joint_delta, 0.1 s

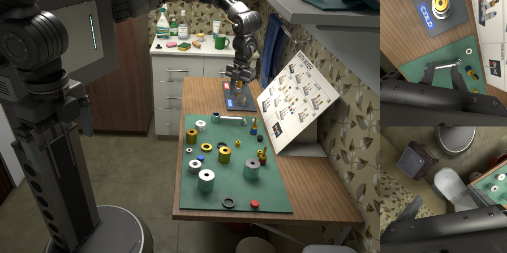R joints 142 39 -124 143 -60 25 -171, 350 -260 1210, 0 0 -100, 0 100 0, 110. L joints 106 59 -127 97 -66 6 25, 479 482 1012, -1 -1 -100, 98 -20 -1, 37. Torso joints 860. Base. Camera 740 -531 1561, -34 74 -58, 90 44 4

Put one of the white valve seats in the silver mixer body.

R500500500499500501499500 L421441519361544523392500 B500500500
